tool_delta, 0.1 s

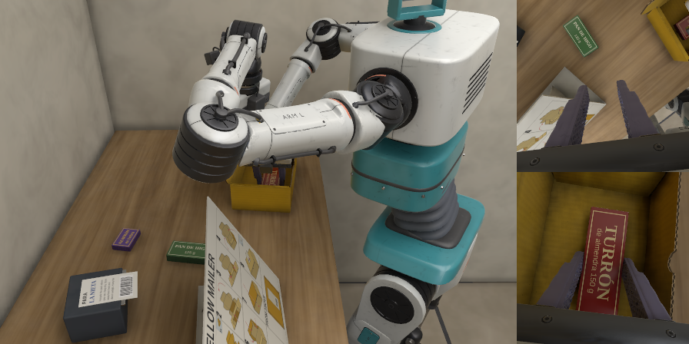R 14 780 1173, 6 88 46, 99 0 -13, 54. L -60 517 867, -12 99 8, 57 0 82, 40. Base. Camera 804, -2 54 84, 100 3 0

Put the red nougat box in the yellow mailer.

R499500502500500500516 L500500500 B500500500
